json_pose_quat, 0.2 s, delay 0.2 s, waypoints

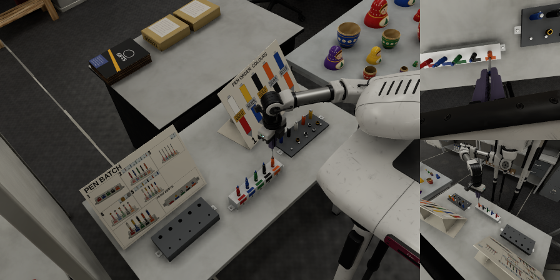R 591 -41 189, 0 -1 -100, 9 -100 1, 5. Base. Camera -41 640 1362, 54 -35 -77, -66 -74 -13
{"arm": {"position": [0.591, -0.041, 0.189], "rotation": [0.003, 0.999, 0.043, 0.000], "gripper": 0.005}, "base": [0.000, 0.000, 0.000]}

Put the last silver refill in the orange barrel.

{"arm": {"position": [0.591, -0.041, 0.144], "rotation": [0.002, 0.999, 0.042, 0.002], "gripper": 0.000}}
